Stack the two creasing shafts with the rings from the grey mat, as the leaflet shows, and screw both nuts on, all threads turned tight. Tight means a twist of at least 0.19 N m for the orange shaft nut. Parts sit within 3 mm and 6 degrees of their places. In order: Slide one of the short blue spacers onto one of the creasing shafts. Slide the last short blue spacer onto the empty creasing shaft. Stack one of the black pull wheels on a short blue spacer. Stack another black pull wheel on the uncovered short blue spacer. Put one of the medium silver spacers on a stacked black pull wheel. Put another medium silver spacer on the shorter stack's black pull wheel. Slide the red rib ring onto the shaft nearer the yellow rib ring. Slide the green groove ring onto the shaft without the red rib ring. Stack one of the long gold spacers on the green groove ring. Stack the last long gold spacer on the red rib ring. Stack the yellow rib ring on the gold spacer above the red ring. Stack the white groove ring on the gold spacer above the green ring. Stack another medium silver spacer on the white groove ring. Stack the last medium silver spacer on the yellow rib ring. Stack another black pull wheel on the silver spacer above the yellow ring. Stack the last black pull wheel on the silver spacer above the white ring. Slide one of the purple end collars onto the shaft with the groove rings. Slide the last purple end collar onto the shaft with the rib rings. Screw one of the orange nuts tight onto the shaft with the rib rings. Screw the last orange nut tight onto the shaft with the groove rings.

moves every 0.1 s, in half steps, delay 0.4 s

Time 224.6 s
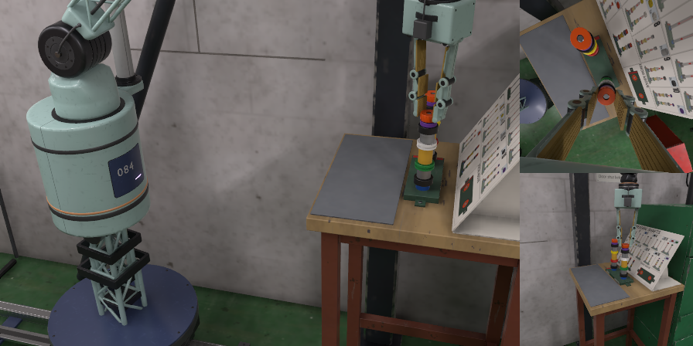C530 R584646564500600500553500415036e484511600

R502500499500580500500
R502500499500580500500
R502500499500578500500
R500500500500578500500
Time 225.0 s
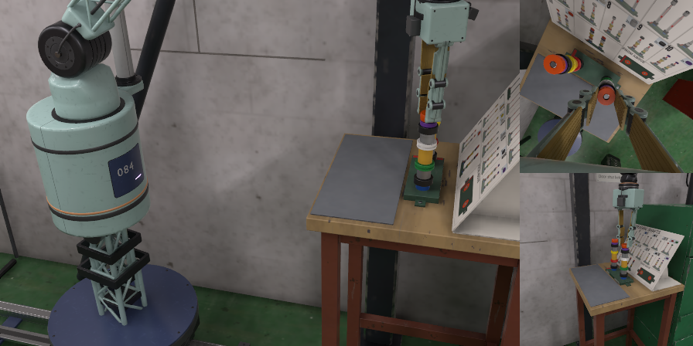C530 R584646564500600500495500400036e484511600

R502500499500580500500
R502500499500580500500
R502500499500578500500
R502500499500578500500
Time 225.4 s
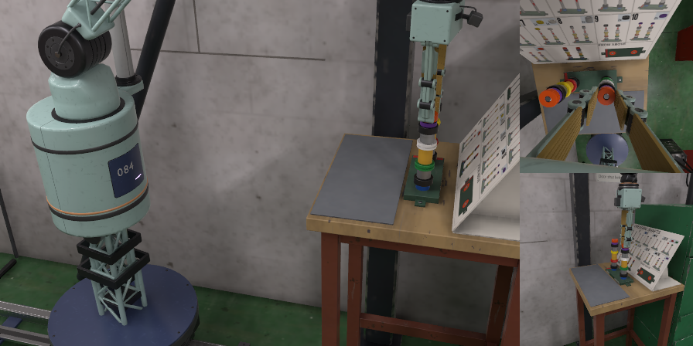C530 R584646564500600500439500421036e484511600

R502500499500578500500
R502500499500580500500
R502500499500580500500
R502500499500578500500
